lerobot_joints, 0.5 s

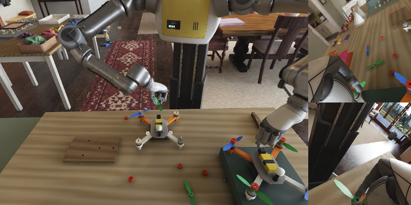R joints 56 45 -94 111 -86 47 107, 290 -67 946, 0 -1 -100, -72 69 -1, 3, tips 16 37 134, 17 63 136, 7 49 68, -12 47 60. L joints 24 91 -57 125 63 -24 12, 494 396 1038, 0 0 -100, -76 65 0, 15, tips 15 -29 134, 16 -72 136, 7 -47 80, -11 -43 71. Torso joints 918. Base. Camera 1029 220 1532, -74 -31 -59, -37 93 -3
{"right_j1.pos": 56.0, "right_j2.pos": 45.0, "right_j3.pos": -94.4, "right_j4.pos": 110.6, "right_j5.pos": -85.7, "right_j6.pos": 47.4, "right_j7.pos": 107.4, "right_grip.pos": 3, "right_thumb_x.pos": 16.3, "right_thumb_y.pos": 37.0, "right_thumb_z.pos": 134.2, "right_index_x.pos": 17.0, "right_index_y.pos": 63.3, "right_index_z.pos": 135.6, "right_middle_x.pos": 7.0, "right_middle_y.pos": 48.6, "right_middle_z.pos": 67.7, "right_ring_x.pos": -11.6, "right_ring_y.pos": 47.0, "right_ring_z.pos": 60.0, "left_j1.pos": 24.1, "left_j2.pos": 90.9, "left_j3.pos": -57.2, "left_j4.pos": 124.6, "left_j5.pos": 62.5, "left_j6.pos": -24.1, "left_j7.pos": 11.6, "left_grip.pos": 14, "left_thumb_x.pos": 15.0, "left_thumb_y.pos": -29.0, "left_thumb_z.pos": 134.1, "left_index_x.pos": 16.2, "left_index_y.pos": -72.4, "left_index_z.pos": 135.6, "left_middle_x.pos": 6.9, "left_middle_y.pos": -47.0, "left_middle_z.pos": 80.0, "left_ring_x.pos": -10.8, "left_ring_y.pos": -43.4, "left_ring_z.pos": 71.3, "t1.pos": 917.5, "forward.pos": 0.0, "left.pos": 0.0, "turn_left.pos": 0.0}

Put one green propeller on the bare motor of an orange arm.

{"right_j1.pos": 57.6, "right_j2.pos": 28.0, "right_j3.pos": -96.8, "right_j4.pos": 102.7, "right_j5.pos": -88.0, "right_j6.pos": 49.0, "right_j7.pos": 110.2, "right_grip.pos": 0, "right_thumb_x.pos": 17.1, "right_thumb_y.pos": 49.1, "right_thumb_z.pos": 130.9, "right_index_x.pos": 18.9, "right_index_y.pos": 51.2, "right_index_z.pos": 131.4, "right_middle_x.pos": 7.0, "right_middle_y.pos": 48.6, "right_middle_z.pos": 67.5, "right_ring_x.pos": -11.6, "right_ring_y.pos": 47.1, "right_ring_z.pos": 60.0, "left_j1.pos": 24.0, "left_j2.pos": 90.9, "left_j3.pos": -57.1, "left_j4.pos": 124.9, "left_j5.pos": 62.0, "left_j6.pos": -24.4, "left_j7.pos": 12.1, "left_grip.pos": 14, "left_thumb_x.pos": 14.8, "left_thumb_y.pos": -28.5, "left_thumb_z.pos": 134.1, "left_index_x.pos": 16.0, "left_index_y.pos": -71.9, "left_index_z.pos": 135.5, "left_middle_x.pos": 6.8, "left_middle_y.pos": -47.2, "left_middle_z.pos": 79.4, "left_ring_x.pos": -10.9, "left_ring_y.pos": -43.8, "left_ring_z.pos": 71.2, "t1.pos": 917.0, "forward.pos": 0.0, "left.pos": 0.0, "turn_left.pos": 0.0}
